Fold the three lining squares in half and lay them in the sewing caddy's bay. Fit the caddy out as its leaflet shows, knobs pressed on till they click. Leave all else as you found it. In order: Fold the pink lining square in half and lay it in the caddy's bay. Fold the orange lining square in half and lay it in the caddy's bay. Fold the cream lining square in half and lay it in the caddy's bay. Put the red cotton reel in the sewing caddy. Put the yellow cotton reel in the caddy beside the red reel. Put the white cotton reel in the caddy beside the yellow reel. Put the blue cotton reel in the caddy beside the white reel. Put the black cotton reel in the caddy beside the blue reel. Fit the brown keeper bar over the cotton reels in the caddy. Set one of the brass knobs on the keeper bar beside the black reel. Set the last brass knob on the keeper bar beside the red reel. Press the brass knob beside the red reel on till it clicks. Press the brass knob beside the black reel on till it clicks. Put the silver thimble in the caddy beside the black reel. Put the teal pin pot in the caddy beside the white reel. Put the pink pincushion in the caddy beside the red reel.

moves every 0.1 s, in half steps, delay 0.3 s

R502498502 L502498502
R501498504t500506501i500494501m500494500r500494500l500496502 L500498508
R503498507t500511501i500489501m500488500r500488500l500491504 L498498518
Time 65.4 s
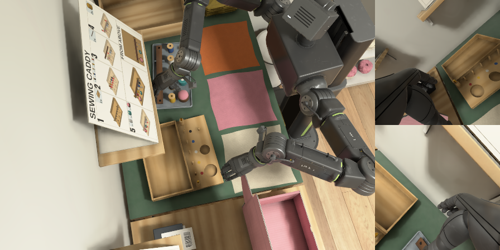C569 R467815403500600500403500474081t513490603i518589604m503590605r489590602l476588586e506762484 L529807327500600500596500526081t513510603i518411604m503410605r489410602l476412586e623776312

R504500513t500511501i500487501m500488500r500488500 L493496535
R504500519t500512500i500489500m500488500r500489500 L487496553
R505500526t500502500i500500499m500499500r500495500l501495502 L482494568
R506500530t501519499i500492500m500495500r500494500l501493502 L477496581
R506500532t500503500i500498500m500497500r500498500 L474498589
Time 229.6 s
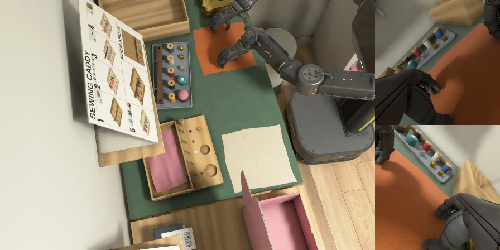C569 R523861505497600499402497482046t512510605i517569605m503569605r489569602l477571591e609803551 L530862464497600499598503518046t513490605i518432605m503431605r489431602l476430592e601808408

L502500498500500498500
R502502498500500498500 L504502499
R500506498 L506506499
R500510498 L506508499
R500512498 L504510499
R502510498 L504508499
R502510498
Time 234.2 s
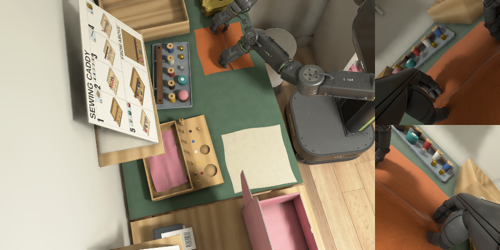C569 R523863504498600499402498482025t513524603i517561605m503561605r489556603l477558591e608804550 L530863464498600500598502518025t513478604i518441605m504440605r490445602l477443592e601809408

Rt500505499i500496499m500499500 L502504498500500502500t501492498i500505499m500503499
Rt500509498i500494499m500498499r500496500l500497500 L502506498t501490498i500506499
R502508500500500502500m500497499 Lt501490498i500505499m500503499r500502500l500502500
hold
Rt500504499i500497500m500497500r500499500l500498500 Li500503500m500502500r500502500l500502500
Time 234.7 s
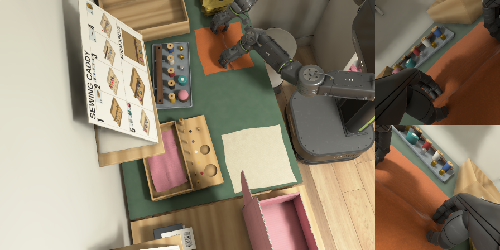C569 R523863505498600500402498482021t513525603i517558604m503560605r490557603l476558591e608804550 L530863464498600500598502518019t512474603i518443605m503442605r490445602l477443592e601809408

Rt500503500r500498500 Lt500497499i500503499m500503500r500502500l500502500
Li500504499r500502500
Rt500503500i500497500m500497500r500498500l501498500 Lr500502500l500502500
Rr500498500 Li500502500
Rt500503499i500496499m500496500l500498500 Lm500502500
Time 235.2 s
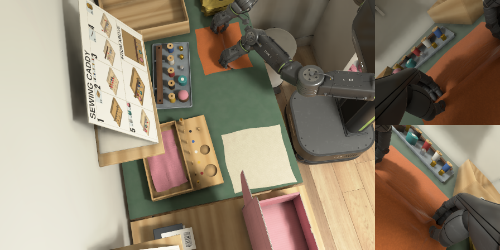C569 R523863505496600499402496482010t513533602i517554604m503557604r490554603l476556591e608804551 L530863464497600500598503518007t513465602i518447604m503445604r490447602l477446592e601809408

Ri500495499r500498500l500498500 Lt500499500i500501500
Rl500498500 Lr500501500
Rt500499500i500498500r500498500l500498500 Lt500498500i500502500m500502500
Rt500498501i500500501 Ll500501500
R504504499t500501500i500498500m500498500 Lm500503500r500501500
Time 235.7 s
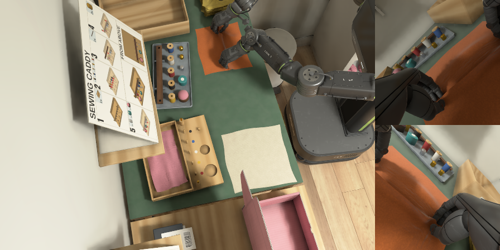C569 R523863505496600499402496482003t514536601i517551604m504554604r490551603l477552591e608804551 L530863464497600500598503518005t513464601i518449604m503445604r490449602l477448592e601809408

Rt500503500m500497500 Lt500498499i500503500
Rt500504499i500497499r500499500l500499500 L502502498t500497499r500502500l500501500
Ri500497499 Lm500502500l500501500
Rt500503499i500497499m500497500r500498500l500498500 Li500503499
Li500504499r500501500l500501500
Lt500497499l500501500
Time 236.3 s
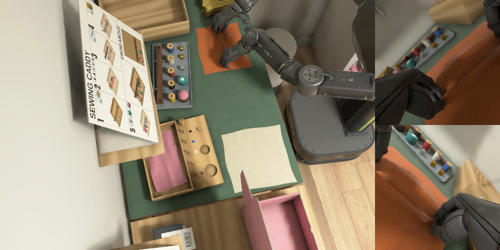C569 R523863505496600499402496482001t514537602i517550604m504552604r490549603l477550591e608804551 L530863464497600500598503518002t513464602i518449605m503449604r490451602l477449592e601809408

R504504499i500497499
Lr500501500
Rt500504499 Lm500501500l500501500
hold
L504502499
Ri500496499r500499499l500499500 Lt500496499
Rm500497499
hold
Li500505499m500502500r500501500
hold
Ll500501500
Lt500495498r500501500
R504502499 L502502498i499505498
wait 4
Rr500499500
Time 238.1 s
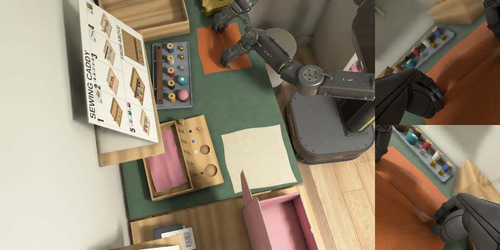C569 R523863505497600499402496482000t514537602i518550604m503551604r490546602l476548591e609804551 L530863464497600500598503518001t513463602i517449605m503450605r489453603l476452592e601809408

hold
hold
R502504498
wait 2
R504502499 L502498498
R504500499 L502496498
R502496498 L502494498
R502494498 L502492498
R502490498 L503490496
R502488498i499495499 L503488496
R502484498 L503484496
R502482498 L502482498
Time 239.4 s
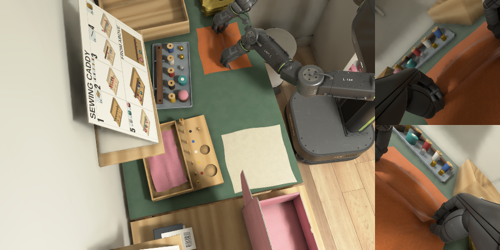C569 R523863505497600499402497482000t514538602i518550604m503549604r490546602l476548591e609803551 L530862464498600500598502518000t513463602i517451604m503450605r489454602l476452592e601808408

R504478499t500505498m500498500l500499500 L504478499
R504476501 L504476499
R502474500 L502474498
R502472498r500499500 L502472498
R502470498i500495498 L502472498
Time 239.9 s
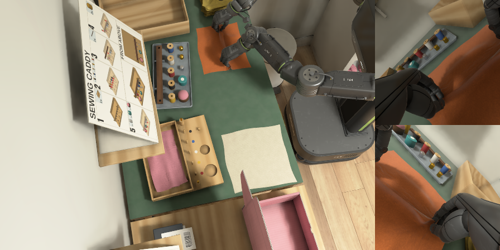C569 R523859505497600499402497482000t513537602i517549605m503549604r490546602l476548591e609802551 L530858464498600500598502518000t513463602i517451604m503450605r489454602l476452592e600806407

R502468498 L502470498
R502468498 L502470498
R503468496 L502468498
R503470496 L502470498
R502474498 L502474498
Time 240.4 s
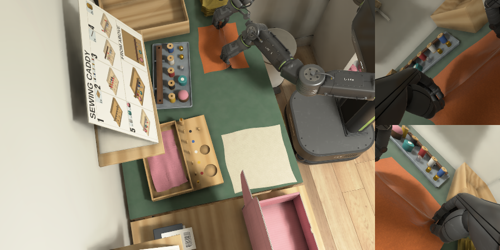C569 R523853505497600499402497482000t513537602i517549605m503549605r490545602l476547591e609800552 L530853464498600500598502518000t513463602i517451604m503450605r489454602l476452592e600804406

R502482498 L505482497
hold
hold
L502498498
hold
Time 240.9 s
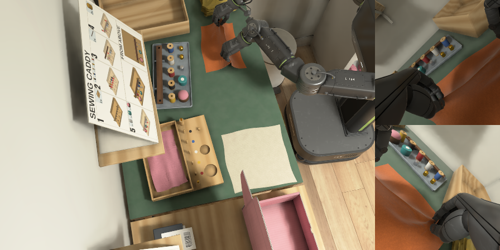C569 R523849505497600499402497482000t513537602i517549605m503549605r490545602l476547591e609798552 L530848464498600500598502518000t513463602i517451604m503450605r489454602l476452592e600802406

hold
R502488498 L502490498
R502478498 L502478498
R502460498 L502462498e499476504
R503446496e498492498 L503448496e500462502
R503434496e497474495 L503438495e499450504
R503428495 L503430495e501450504
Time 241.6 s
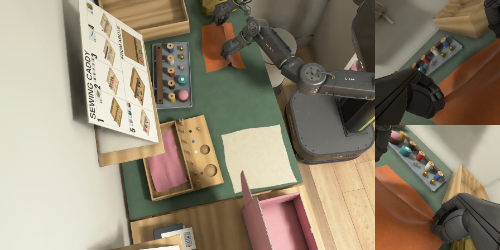C569 R523847505497600499402497482000t513537602i517549605m503549605r490545602l476547591e610797552 L530846464498600500598502518000t513463602i517451604m503450605r489454602l476452592e600800406

R503428495 L504430493e504448501
R504434491 L504434491e504452501
R506440483 L506440483e504456491
R506444473500498500500 L506446473
R506446458 L504448458500498502500
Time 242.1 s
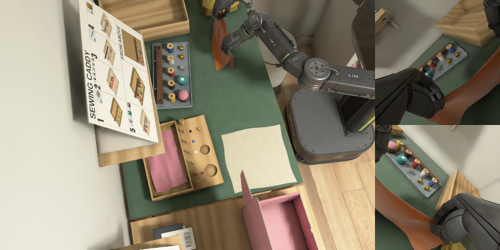C569 R523834504497600499402497482000t513537602i517549605m503549605r490545602l476547591e610792552 L530834464497600500598503518000t513463602i517451604m503450605r489454602l476452592e600789405

R509448445 L505450444e505456454
R510452433500498500500 L508452432e509444445
R513454425500496500500 L510456422500498500500e516434440
R515460417 L511460416e521434439
R517464416 L509464414500496500500e524438440
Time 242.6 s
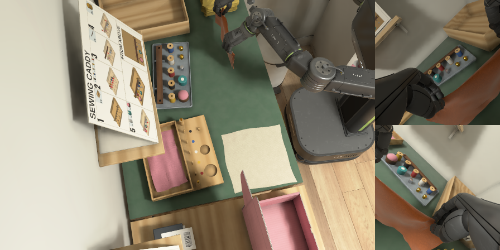C569 R524823497497600499402497482000t513537602i517549605m503549605r490545602l476547591e607787548 L531823456496600500598504518000t513463602i517451604m503450605r489454602l476452592e601780397

R517472416500498500500 L511470415e522454439
R519478418 L513476417e521468439
R520482422500498500500 L514484421498498500500
R521486427 L515488426e521480445
R523490429500496502500e484480460 L515490427500498500500e522478449
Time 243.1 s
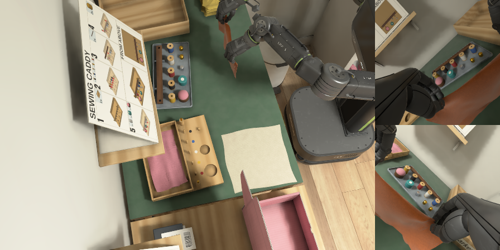C569 R526815480497600499402497480000t513537602i517549605m503549605r490545602l476547591e602783539 L532815440496600500598504520000t513463602i517451604m503450605r489454602l476452592e606768383

R523490429e486474458 L517490428500498498500e524480450
R523490429e486474456 L517490428500496498500
R523490429500498500500 L517490428
R523492429 L515492427
R523494429500498500500e488478449 L515494427500498500500
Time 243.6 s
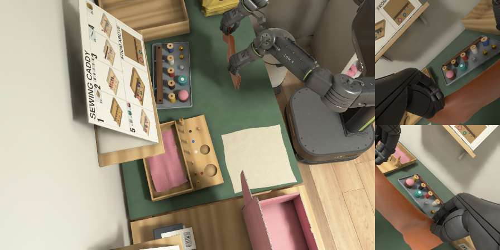C569 R530813465497600499403497478000t513537602i517549605m503549605r490545602l476547591e598778531 L535813424496600499598504521000t513463602i517451604m503450605r489454602l476452592e611764371

R523494429500498500500e491470445 L517494426
R523494427 L517492426500498500500
R523492427500498500500 L519492426
R523494427 L519494426500498500500
R523494427500498500500e496476438 L519496426e532504453
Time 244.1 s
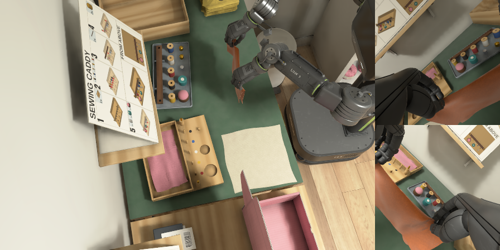C569 R534812450497600499403497477000t513537602i517549605m503549605r490545602l476547591e596773521 L537812409496600499597504523000t513463602i517451604m503450605r489454602l476452592e617764359

R523494425500496500500e499472434 L519496426498498500500
R523494425 L519494424498496500500
R523494425 L519496424
R523498425 L521496425
R523498425498498502500 L521498425500498500500
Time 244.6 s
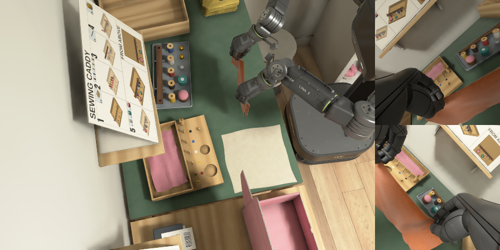C569 R538811434497600500403497475000t513537602i517549605m503549605r490545602l476547591e595768508 L541811393496600499597504524000t513463602i517451604m503450605r489454602l476452592e624765348

R523498429 L520496431
R521498439 L519496438500498500500
R518498453500498500500 L516496452
R513498468 L511498467
R507498483 L507498483
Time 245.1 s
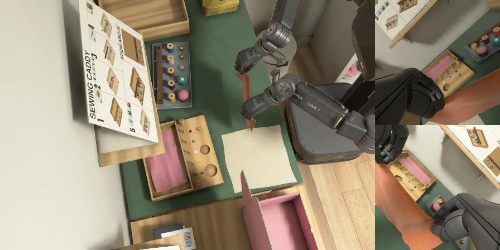C569 R543810419497600499403497474000t513537602i517549605m503549605r490545602l476547591e595768495 L544811377496600499597504526000t513463602i517451604m503450605r489454602l476452592e632768339

hold
hold
hold
hold
L502500500
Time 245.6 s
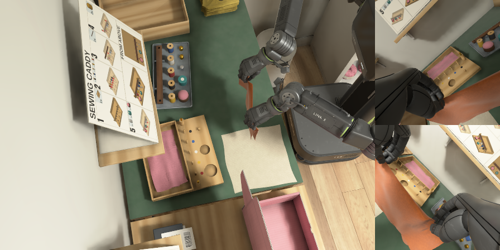C569 R544810413497600500404497473000t513537602i517549605m503549605r490545602l476547591e595768491 L546810372496600499596504526000t513463602i517451604m503450605r489454602l476452592e634769337

L502500502
R503500507
hold
hold
hold
R502498502
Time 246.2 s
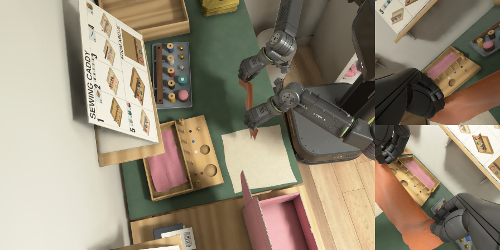C569 R544810413497600499404497473000t513537602i517549605m503549605r490545602l476547591e595768492 L546811372496600499596504526000t513463602i517451604m503450605r489454602l476452592e634769337

hold
hold
hold
hold
B503500501
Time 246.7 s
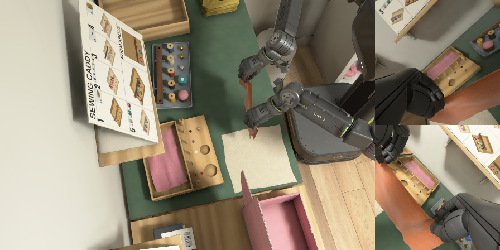C569 R544810413497600499404497473000t513537602i517549605m503549605r490545602l476547591e595768492 L546811372496600499596504526000t513463602i517451604m503450605r489454602l476452592e634769337

B510499504
L500500502 B520498508
B528497512
B535497515
B541497517
B547497519
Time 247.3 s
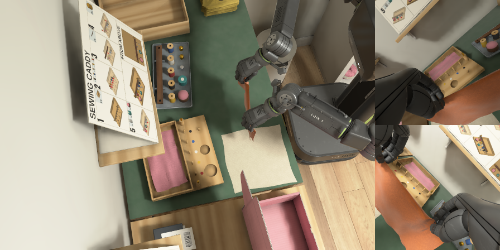C569 R538810410497600499404497471000t513537602i517549605m503549605r490545602l476547591e586768489 L540811369496600499596504528000t513463602i517451604m503450605r489454602l476452592e629769336

B550496520
B552496521
B553496522
B553496522
B551496521
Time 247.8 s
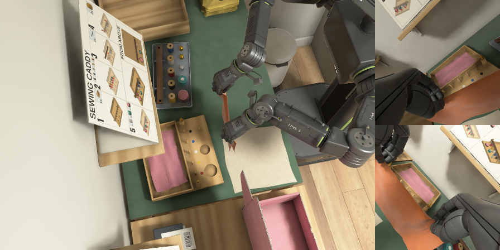C569 R515811398497600499407497464000t513537602i517549605m503549605r490545602l476547591e558768481 L520811357497600499593504535000t513463602i517451604m503450605r489454602l476452592e612769330

L504498503 B548496520
B543496518
B536497515
B529498512
B522498509
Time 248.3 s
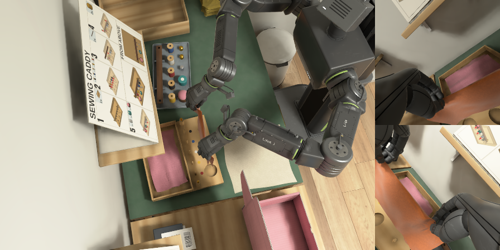C569 R492811383497600499410497457000t513537602i517549605m503549605r490545602l476547591e529768470 L501811343497600499590504543000t513463602i517451604m503450605r489454602l476452592e594769324

B513499506
hold
hold
hold
hold
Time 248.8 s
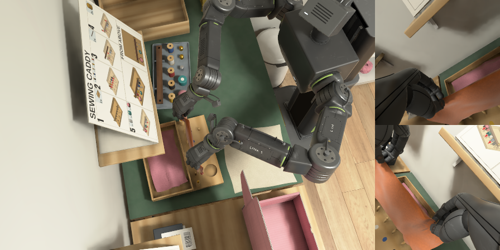C569 R484811377497600499411497454000t513537602i517549605m503549605r490545602l476547591e518768465 L494811337497600499589503545000t513463602i517451604m503450605r489454602l476452592e588769321

hold
hold
hold
hold
hold
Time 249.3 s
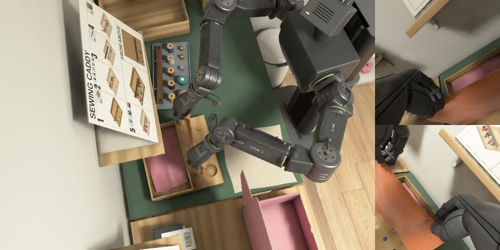C569 R484811378497600499411497454000t513537602i517549605m503549605r490545602l476547591e518768465 L494811337497600499589503545000t513463602i517451604m503450605r489454602l476452592e588769321

hold
L502498502
R502498502
hold
hold
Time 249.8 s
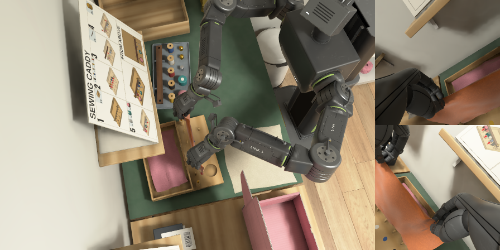C569 R484810378497600499411497454000t513537602i517549605m503549605r490545602l476547591e518768465 L494811337497600498589504545000t513463602i517451604m503450605r489454602l476452592e588769321

hold
hold
hold
hold
hold
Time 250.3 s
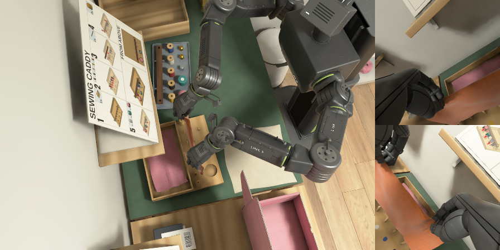C569 R484810378497600499411497454000t513537602i517549605m503549605r490545602l476547591e518768465 L494811337497600498589504545000t513463602i517451604m503450605r489454602l476452592e588769321

hold
hold
hold
R500498502 L498498502
R494500501 L494498501500498502500
